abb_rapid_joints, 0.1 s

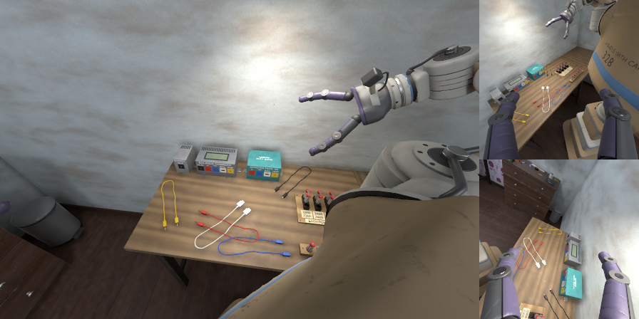R joints 87 142 -62 134 -44 45 148, 222 -440 1304, 72 44 -53, 67 -62 39, 126, tips 0 -74 146, 0 74 147. L joints 70 43 -31 118 -74 35 169, 303 87 1332, -15 -89 -43, -99 17 0, 126, tips 0 75 146, 0 -74 147. Torso joints 657. Base. Head -44 43. Camera 71 -61 1533, 52 -51 -68, -70 -72 0
T_ROB_R: MoveAbsJ [87.3,142.0,-62.3,134.2,-44.3,45.2,147.8], vmax, fine, tool0;
T_ROB_R: g_MoveTo 126.1;
T_ROB_R: Set_thumb [0.0,-74.4,146.1];
T_ROB_R: Set_index [0.0,73.6,146.7];
T_ROB_L: MoveAbsJ [70.3,43.5,-30.7,118.0,-73.8,34.6,169.0], vmax, fine, tool0;
T_ROB_L: g_MoveTo 126.1;
T_ROB_L: Set_thumb [0.0,74.6,146.0];
T_ROB_L: Set_index [0.0,-74.1,146.5];
Set_torso [657.5];
Set_base [0.0,0.0,0.0];
Set_head [-44.3,42.9];

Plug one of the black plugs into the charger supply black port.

T_ROB_R: MoveAbsJ [87.4,142.0,-62.2,134.3,-44.2,45.1,147.9], vmax, fine, tool0;
T_ROB_L: MoveAbsJ [70.3,43.6,-30.7,117.9,-73.8,34.7,168.9], vmax, fine, tool0;
Set_base [-10.5,-45.5,3.6];
